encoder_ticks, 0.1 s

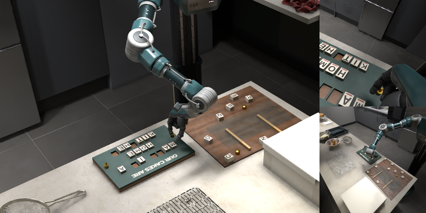R joints 71 31 -99 64 82 -106 -154, 516 -263 73, 9 -27 -96, -96 -27 -1, 20, tips 15 22 124, 15 71 126, 7 44 71, -10 40 63, -22 39 56. Torso joints 889. Base. Camera 1990 -693 1268, -80 21 -57, 30 95 -7
2856,2400,927,2782,2985,844,300,20,15,22,124,15,71,126,7,44,71,-10,40,63,-22,39,56,889,0,0,2048

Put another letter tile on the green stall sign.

2886,2394,901,2848,3069,849,373,20,15,22,124,15,71,126,6,44,74,-10,40,65,-22,39,58,889,0,0,2048
